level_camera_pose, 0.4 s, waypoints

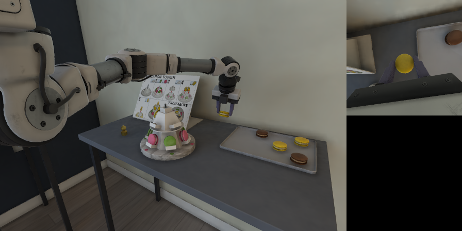R 229 259 779, 8 93 37, 86 13 -50, 47. Base. Camera 1225, -2 32 95, 100 5 0
R557565445508593537586513450047 B500500500

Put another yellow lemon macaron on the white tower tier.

R530553441482598501575514435042
